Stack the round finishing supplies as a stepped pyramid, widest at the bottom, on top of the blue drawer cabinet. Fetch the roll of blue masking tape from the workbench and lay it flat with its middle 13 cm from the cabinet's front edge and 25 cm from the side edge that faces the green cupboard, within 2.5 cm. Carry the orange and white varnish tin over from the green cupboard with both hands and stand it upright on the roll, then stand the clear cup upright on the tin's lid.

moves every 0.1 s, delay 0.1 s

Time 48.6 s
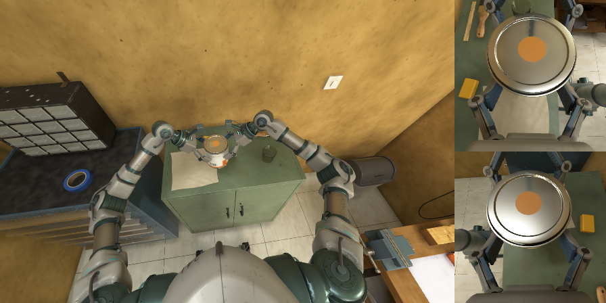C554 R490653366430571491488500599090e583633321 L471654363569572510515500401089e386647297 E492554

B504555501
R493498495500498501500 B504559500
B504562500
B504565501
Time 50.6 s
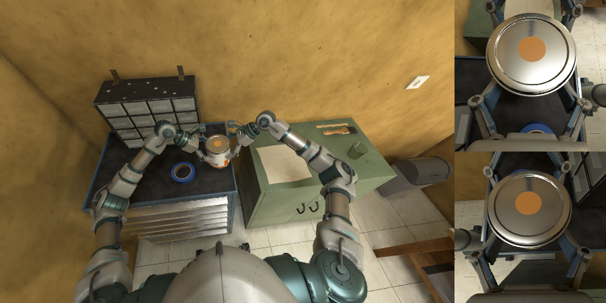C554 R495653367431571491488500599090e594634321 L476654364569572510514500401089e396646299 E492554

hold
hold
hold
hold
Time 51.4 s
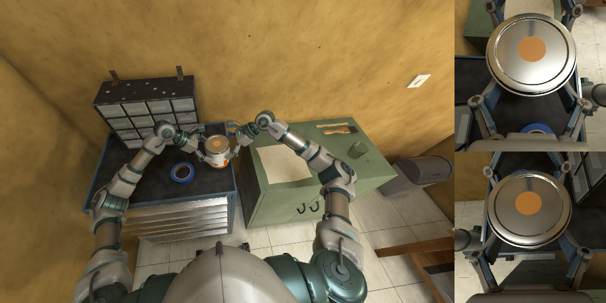C554 R493653366430571491488500599090e590634321 L474654364569572510514500401089e393647298 E492554

R491498494 L503496497
R477498491500496501500 L489496493500499499500
R462499487500495501500 L474496489500498499500
R453499485501495501500 L465497487501498498500
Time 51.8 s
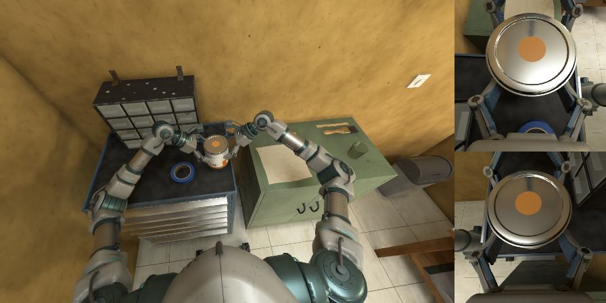C554 R487653365430571490486501599090e585634323 L469654362568572511516499401089e387647294 E492554

R451499484501495500500 L463496487501498498500
R452499484500495500500 L464496487500498499500
R454499484500495501500 L466496487500498499500
R454500484500495501500 L466497487500498499500
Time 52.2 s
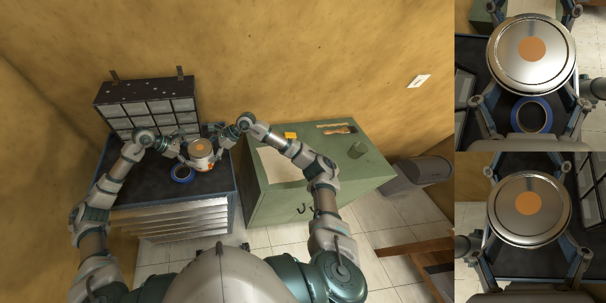C554 R471654361431571487482500598090e573634328 L452654357568572514520500402089e377647284 E492554

R456500484500495501500 L467497487500498499500
R457502485500495501500 L469499488501498499500
R462505486501495501500 L474502489501498499500
R474511489 L486508493
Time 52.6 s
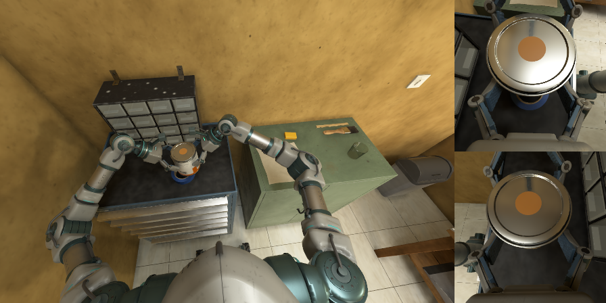C554 R454655357432571484478500597090e560634331 L436656352568571517525500403089e368646273 E492554

R487515492 L499512497
R495510494500498501500 L506507499500501500500
hold
hold
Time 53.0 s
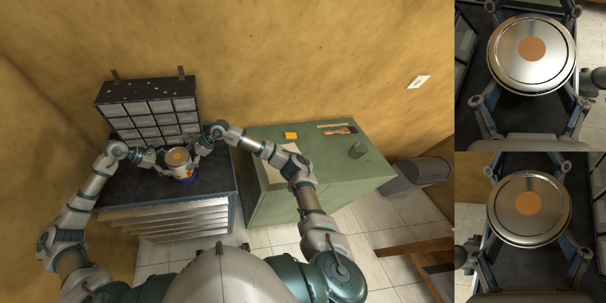C554 R451660356432571483477500597090e559637330 L433661351567572518526500403089e368647270 E492554

hold
R495502494 L507500499
R495505495 L506503500
R495505495 L507503500
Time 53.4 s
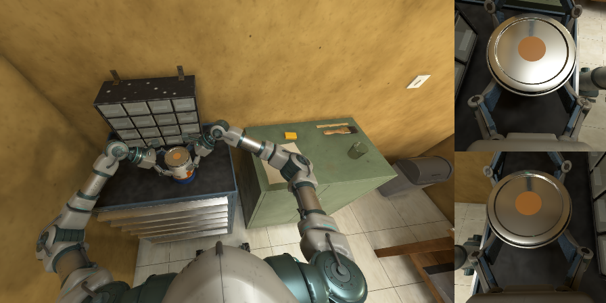C554 R450661356432571483477500597090e559637330 L432662351567572518526500403089e368648270 E492554

R496503495 L507500500
R496502494 L507499499
R496501494 L507498499
R496500494 L507497499
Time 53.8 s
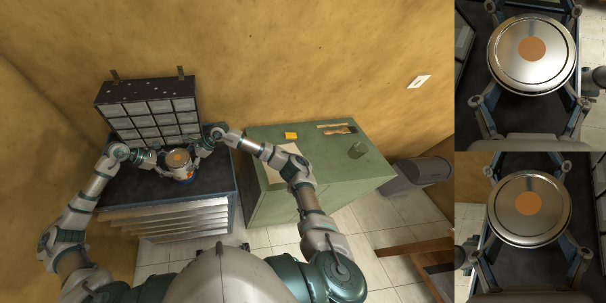C554 R450663356431571483477500597090e559638330 L432664351567572518526500403089e368648270 E492554

hold
hold
R496499495500498501510 L507497500500501499510
hold
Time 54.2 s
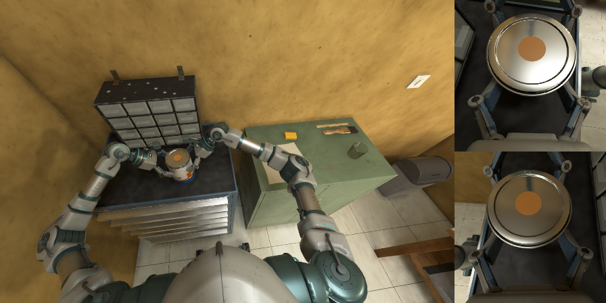C554 R450663356431571483477500597090e558638330 L432664351567572518526500403089e368648270 E492554

hold
R501499498
R502499498 L500498498
hold
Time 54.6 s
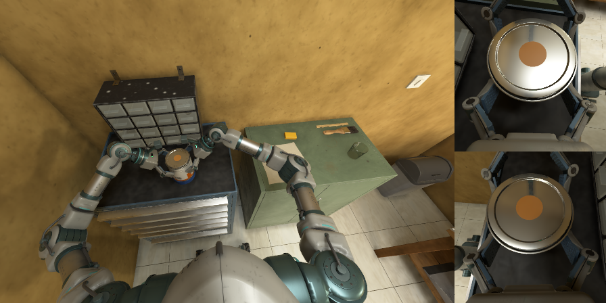C554 R449664355431570482475500597096e557639330 L434663352568571517525500403096e368649271 E492554

R507499499 L496498497
R514498502500499500500 L489498496501500499500
R520498504 L483498494
R521499504500499500500 L481499494500501499500
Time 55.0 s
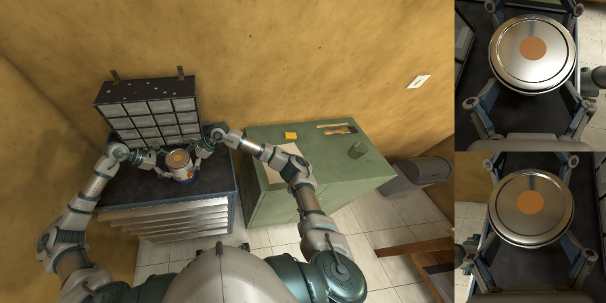C554 R453664356431570482474500597096e561639329 L430663351569570518525500403096e366648268 E492554

R517499503 L485499496
hold
L500498499
hold
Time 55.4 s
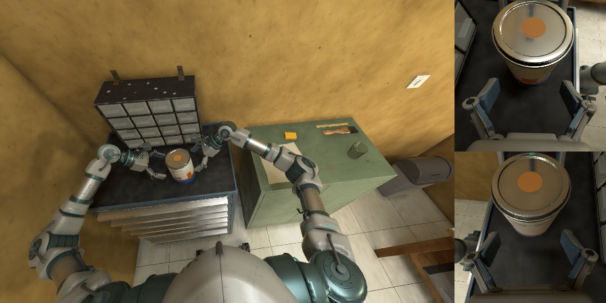C554 R458664358431570481474500596096e564639329 L425663350570570517524500403096e365647266 E492554

R502498499
hold
hold
R503498499 L502498498
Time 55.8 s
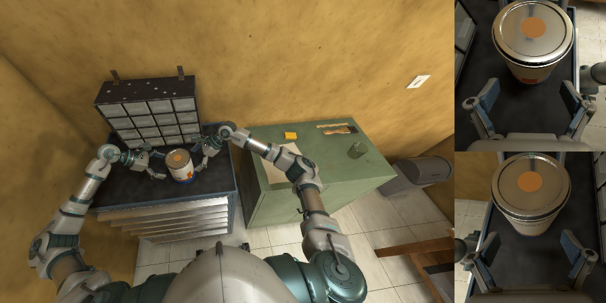C554 R458664358432570481474500596096e564639329 L425663350569570517524500403096e365647266 E492554

R504498499
L502498499
hold
hold
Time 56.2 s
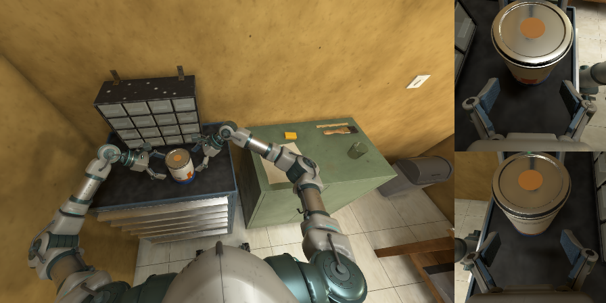C554 R459664358432570481474500596096e565639329 L425663350569570517524500403096e365647266 E492554

hold
R522494505501507501500 L493494490
R543490511501515501500 L485490482
R553492509501517501500 L483487479
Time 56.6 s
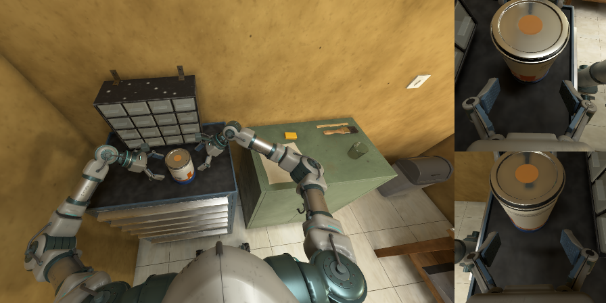C554 R468662360430570490484499599096e575639326 L422662346569570517524500403096e363646262 E492554

R554497505501517501500 L484488479500499501500
R554501504501517501500 L483489480
R552501503501517501500 L482490480
R552501503501517501500 L481489480
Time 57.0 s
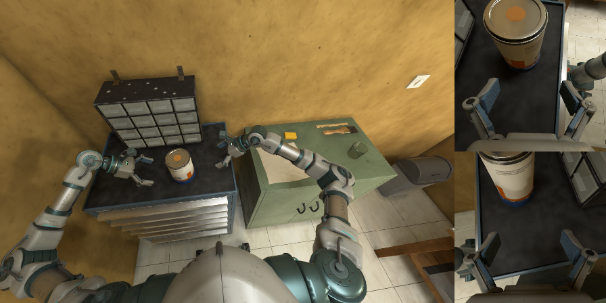C554 R490662363428569510511497599096e597638317 L413657338569570518525500403096e357640252 E492554

R552501503501517501500 L483490481
R553502503501517501500 L490493488
R553502504501517501500e535489468
R553502504501517501500e532487467
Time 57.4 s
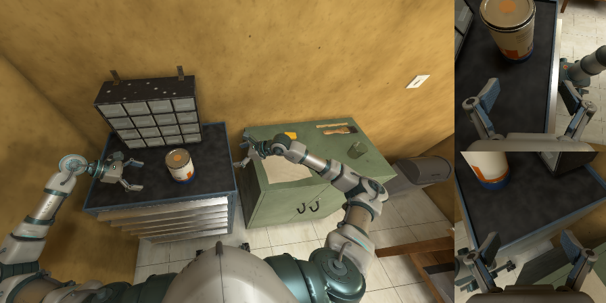C554 R513663365432567530536496593096e615635303 L408655333569570518525500403096e354637247 E492554

R552502504501517501500e528488467 L501499500
R553501503501517500500e526486466
R553501503501517500500
R553501503501517501500
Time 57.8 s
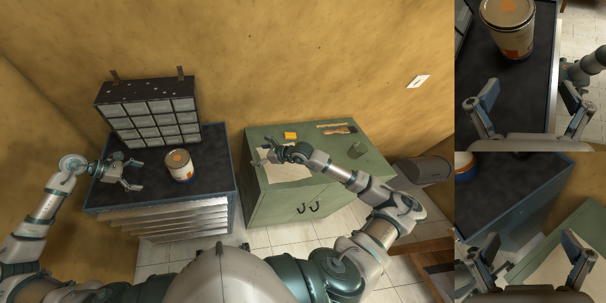C554 R535664367442566547559494580096e626629287 L408655333569570518525500403096e354637247 E492554

R553502503501517501500
R552502504501517501500
R552501503501517501500
R553501503502517500500
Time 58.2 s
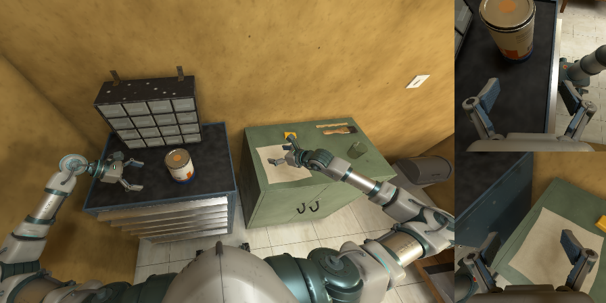C554 R559665368455564562578495562096e633621273 L408655333569570518525500403096e354637247 E492554

R553501503502517500500
R553502503501518501500
R553501503501518501500
R553501503501517500500
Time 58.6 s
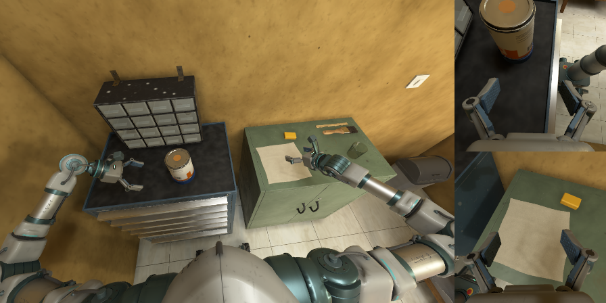C554 R582667370472562573592495540096e636613263 L408655333569570518525500403096e354637248 E492554

R553501502501517500500
R552501502501518501500
R552501503501518501500e501498492
R552501503502517500500e501501493
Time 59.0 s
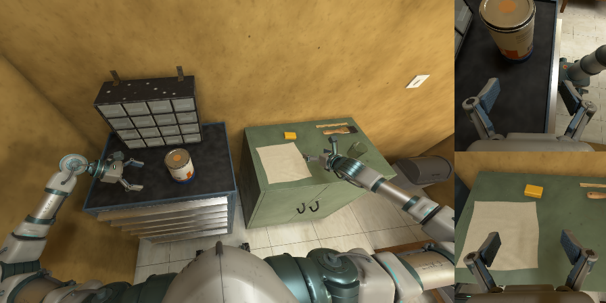C554 R605668372491561579599496514096e636609258 L408655333569571518525500403096e354637248 E492554

R553501502502517500500
R553500502501518501500
R554500502501518501500
R554501502501518500500
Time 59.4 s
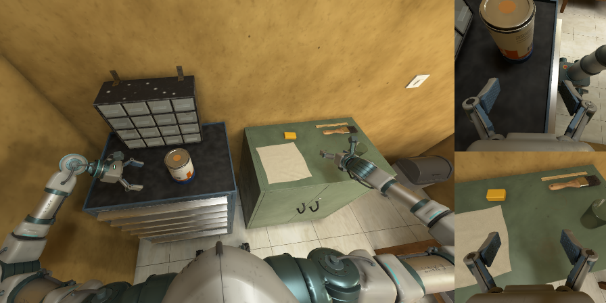C554 R628668373511559580599497489096e636609256 L408655333569571518525500403096e354637248 E492554

R553502502501518500500
R551501502501517500500
R550503503501517500500
R543511507501518500500
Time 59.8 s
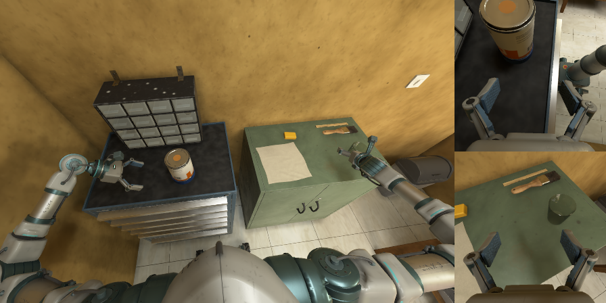C554 R651670374531559575593498463096e636611258 L408655333569571518525500403096e354637248 E492554

R533521511501517501500
R524529515502516501500
R516531515501515500500
R506519509500509499500
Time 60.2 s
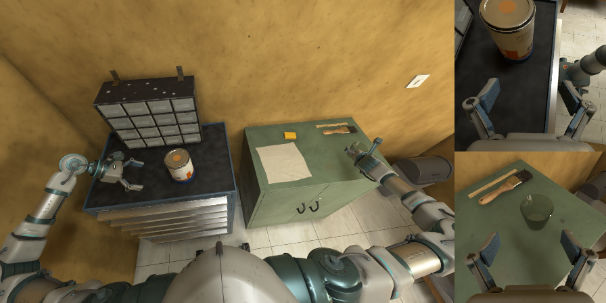C554 R663682380547558567582501442096e634620269 L408655333569571518525500403096e354637248 E492554

R500505503
hold
R497497498501500500500
R498498499
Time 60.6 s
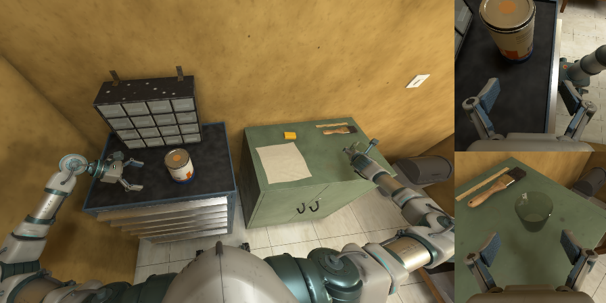C554 R664684381549557566580500440096e633621271 L408655333569571518525500403096e354637248 E492554

hold
hold
hold
R498498499 L498499498
R496498499 L497499498
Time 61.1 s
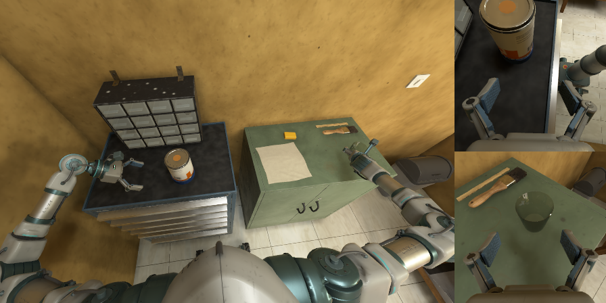C554 R664684381549557566580501440096e633621271 L408655333569571518525500403096e354637247 E492554

hold
hold
hold
R510501505
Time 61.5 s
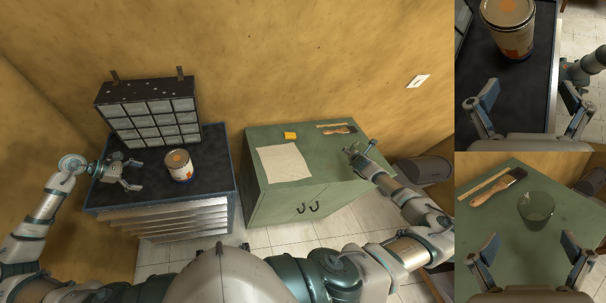C554 R663684381549557566580500440096e633621271 L407655333569571518525500403096e354637247 E492554

R520505512
R519508515
R514509515499501499500
R512510514
